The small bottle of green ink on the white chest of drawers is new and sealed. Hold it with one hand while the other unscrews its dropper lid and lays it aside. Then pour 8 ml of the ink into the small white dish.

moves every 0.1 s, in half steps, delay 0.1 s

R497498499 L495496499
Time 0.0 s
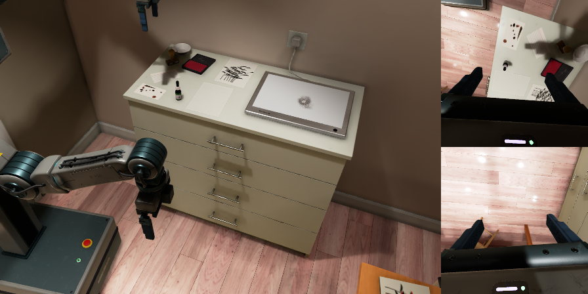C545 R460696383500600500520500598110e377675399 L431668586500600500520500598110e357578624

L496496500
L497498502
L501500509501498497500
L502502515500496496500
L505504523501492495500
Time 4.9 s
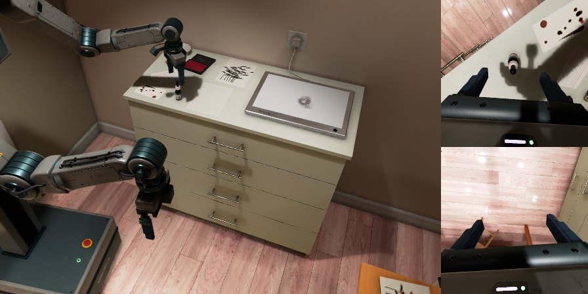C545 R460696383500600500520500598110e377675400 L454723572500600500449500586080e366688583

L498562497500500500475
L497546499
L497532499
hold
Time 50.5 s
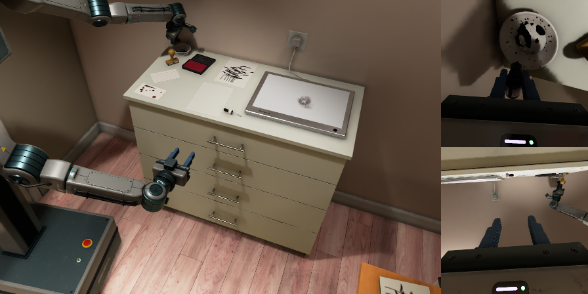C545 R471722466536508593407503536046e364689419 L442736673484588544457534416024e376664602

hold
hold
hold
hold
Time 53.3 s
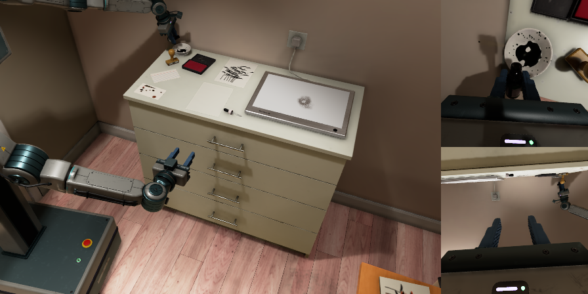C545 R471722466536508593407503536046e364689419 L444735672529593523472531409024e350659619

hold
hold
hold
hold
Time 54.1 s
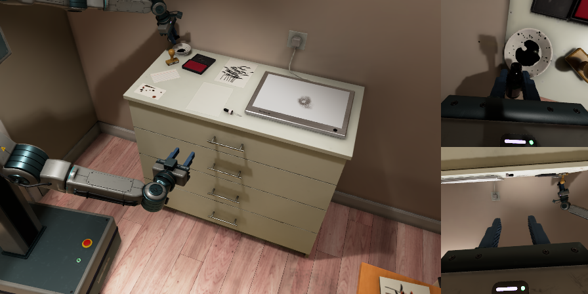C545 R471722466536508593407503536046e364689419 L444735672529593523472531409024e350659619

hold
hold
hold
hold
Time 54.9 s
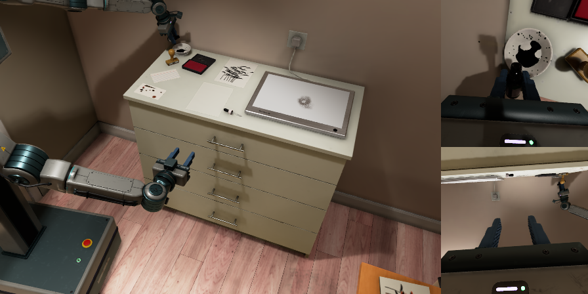C545 R471722466536508593407503536046e364689419 L444735672529593523472531409024e350659619

hold
hold
hold
hold
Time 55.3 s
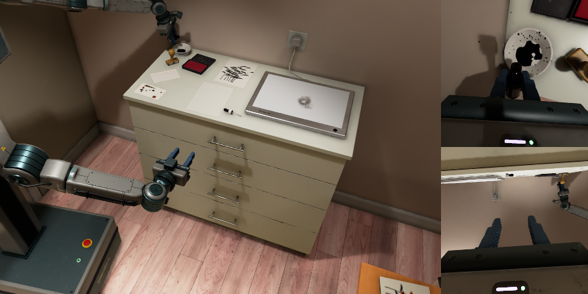C545 R471722466536508593407503536046e364689419 L444735672529593523472531409024e350659619

hold
hold
hold
hold
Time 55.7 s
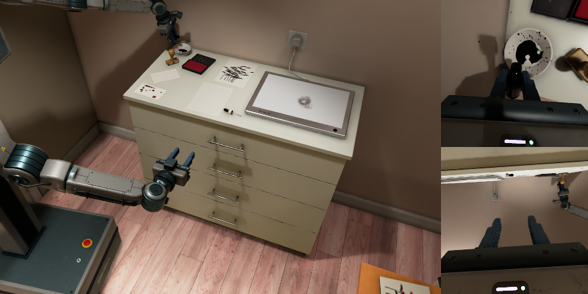C545 R471722466536508593407503536046e364689419 L444735672529593523472531409024e350659619

hold
hold
hold
hold
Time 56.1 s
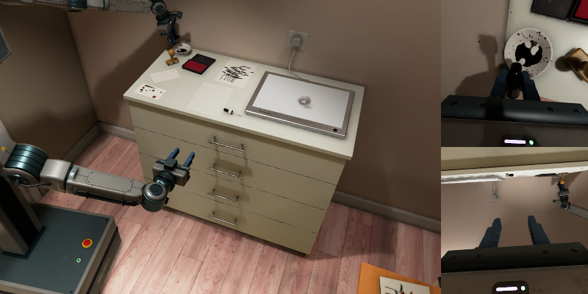C545 R471722466536508593407503536046e364689419 L444735672529593523472531409024e350659619

hold
hold
hold
hold
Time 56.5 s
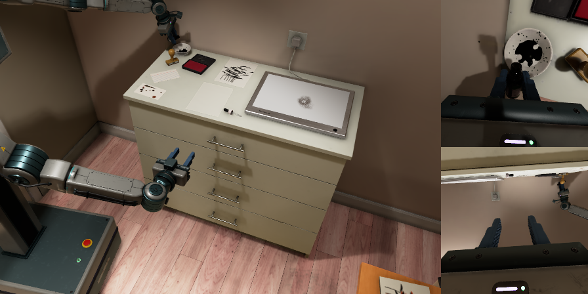C545 R471722466536508593407503536046e364689419 L444735672529593523472531409024e350659619

hold
hold
hold
hold
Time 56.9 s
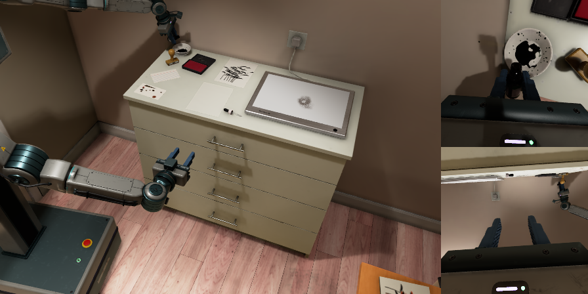C545 R471722466536508593407503536046e364689419 L444735672529593523472531409024e350659619

hold
hold
hold
hold
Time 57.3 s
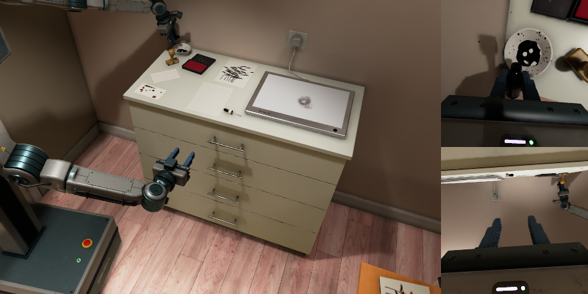C545 R471722466536508593407503536046e364689419 L444735672529593523472531409024e350659619

hold
hold
hold
hold
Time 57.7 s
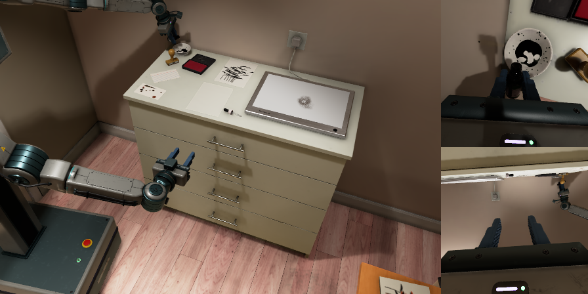C545 R471722466536508593407503536046e364689419 L444735672529593523472531409024e350659619

hold
hold
hold
hold
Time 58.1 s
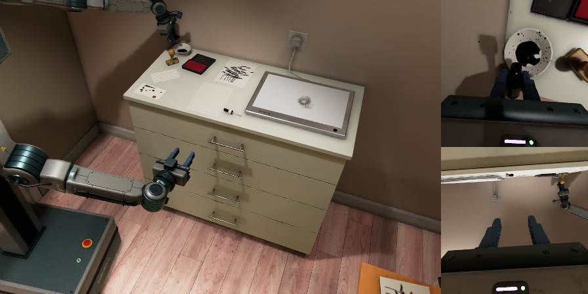C545 R471722466536508593407503536046e364689419 L444735672529593523472531409024e350659619

hold
hold
hold
hold
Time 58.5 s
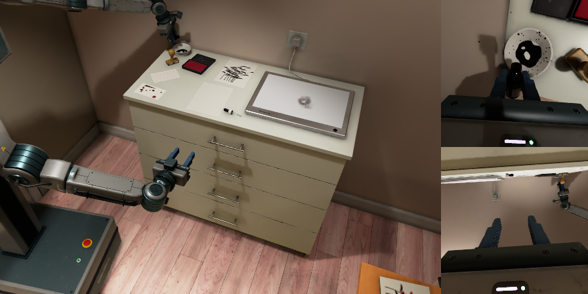C545 R471722466536508593407503536046e364689419 L444735672529593523472531409024e350659619

hold
hold
hold
hold
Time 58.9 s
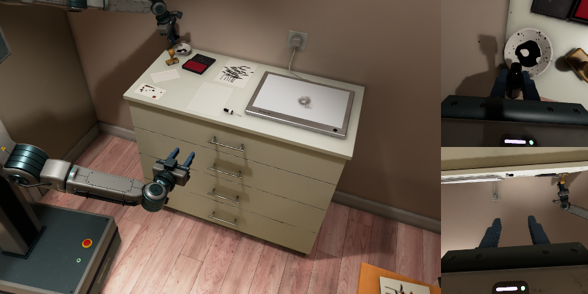C545 R471722466536508593407503536046e364689419 L444735672529593523472531409024e350659619

hold
hold
hold
hold
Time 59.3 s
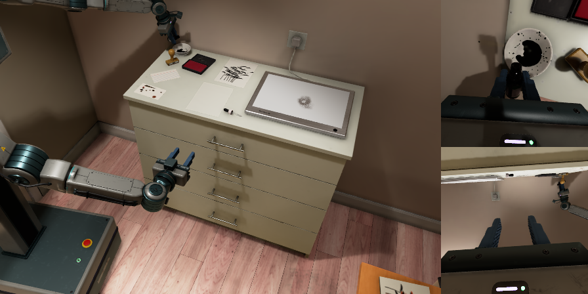C545 R471722466536508593407503536046e364689419 L444735672529593523472531409024e350659619

hold
hold
hold
hold
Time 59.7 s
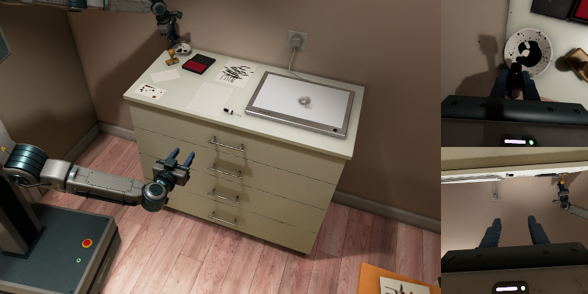C545 R471722466536508593407503536046e364689419 L444735672529593523472531409024e350659619

hold
hold
hold
hold
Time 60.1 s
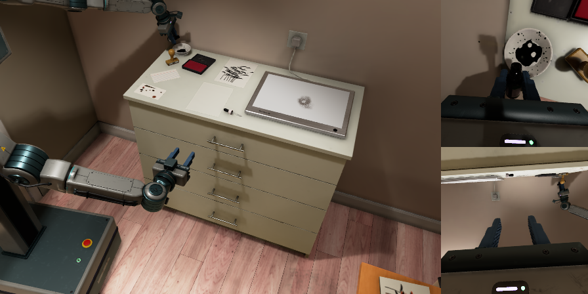C545 R471722466536508593407503536046e364689419 L444735672529593523472531409024e350659619

hold
hold
hold
hold
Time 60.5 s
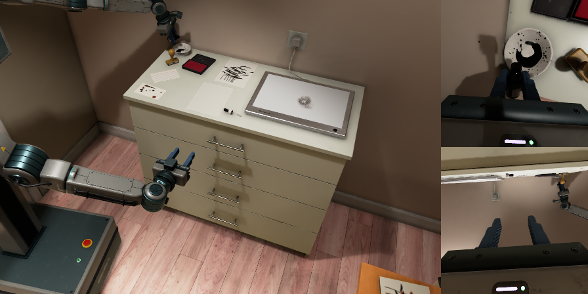C545 R471722466536508593407503536046e364689419 L444735672529593523472531409024e350659619

hold
hold
hold
hold
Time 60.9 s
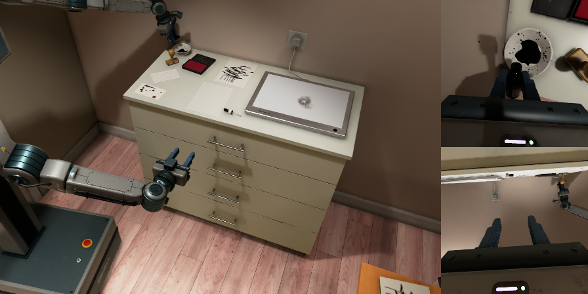C545 R471722466536508593407503536046e364689419 L444735672529593523472531409024e350659619

hold
hold
hold
hold
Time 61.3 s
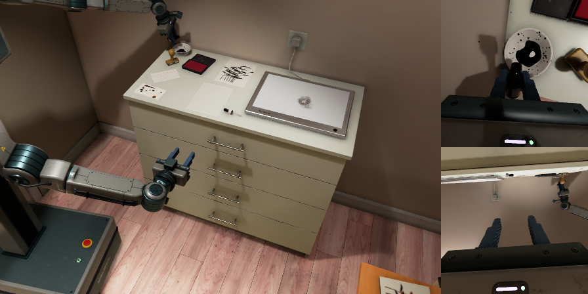C545 R471722466536508593407503536046e364689419 L444735672529593523472531409024e350659619

hold
hold
hold
hold
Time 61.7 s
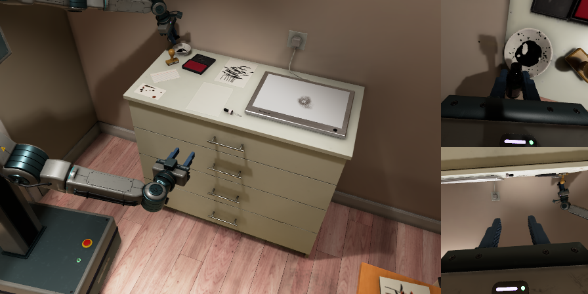C545 R471722466536508593407503536046e364689419 L444735672529593523472531409024e350659619

hold
hold
hold
hold
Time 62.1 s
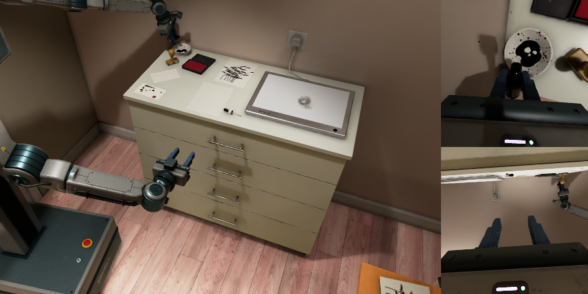C545 R471722466536508593407503536046e364689419 L444735672529593523472531409024e350659619

hold
hold
hold
hold
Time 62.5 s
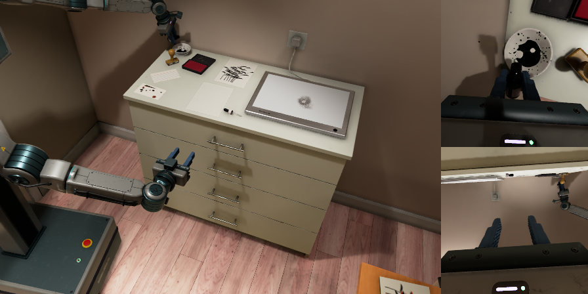C545 R471722466536508593407503536046e364689419 L444735672529593523472531409024e350659619

hold
hold
hold
hold
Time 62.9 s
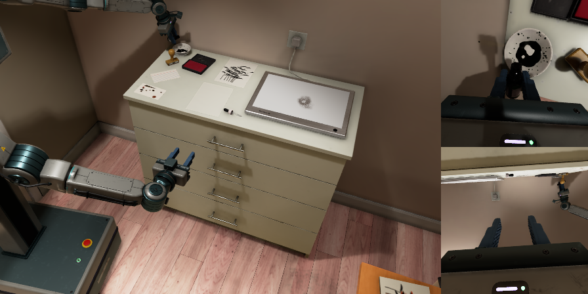C545 R471722466536508593407503536046e364689419 L444735672529593523472531409024e350659619

hold
hold
hold
hold
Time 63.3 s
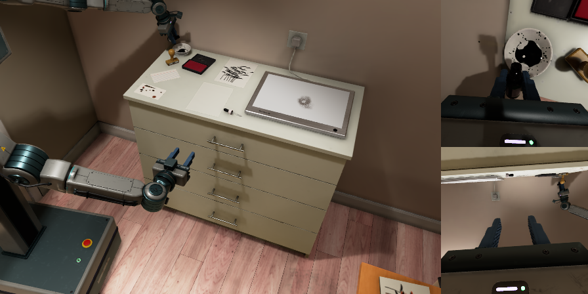C545 R471722466536508593407503536046e364689419 L444735672529593523472531409024e350659619

hold
hold
hold
hold
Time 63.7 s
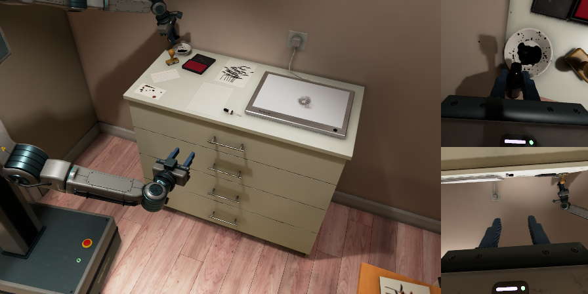C545 R471722466536508593407503536046e364689419 L444735672529593523472531409024e350659619

hold
hold
hold
hold
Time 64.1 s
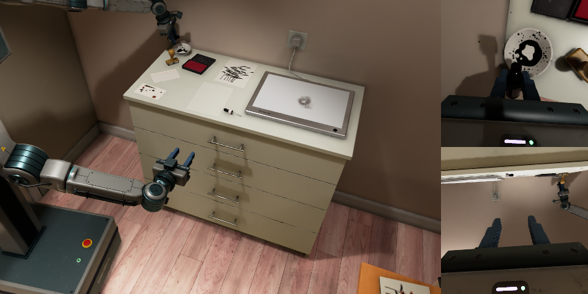C545 R471722466536508593407503536046e364689419 L444735672529593523472531409024e350659619

hold
hold
hold
hold
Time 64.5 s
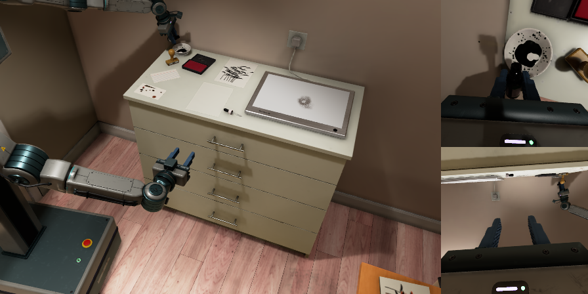C545 R471722466536508593407503536046e364689419 L444735672529593523472531409024e350659619

hold
hold
hold
hold
